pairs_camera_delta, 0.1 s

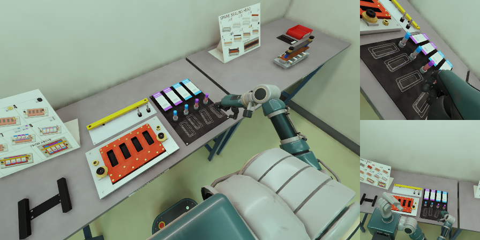R 221 -28 707, 0 56 83, -80 -50 33, 29, tips 16 17 107, 16 77 108, 6 43 75, -10 40 66, -21 39 60. Base. Head -30 56. Camera 1541, 0 -56 -83

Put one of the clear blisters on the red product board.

position x=-2 y=-7 z=+10 rotation rx=-0.1 ry=-5.1 rz=-7.4 grip=+1 thumb thumb_x=+0 thumb_y=+0 thumb_z=+0 index index_x=+0 index_y=+0 index_z=+0 middle middle_x=+0 middle_y=+0 middle_z=+0 ring ring_x=+0 ring_y=+0 ring_z=+0 little little_x=+0 little_y=+0 little_z=+0 | base forward=+0 left=+0 turn_left=+0.0 | head pan=+0.2 tilt=-0.1
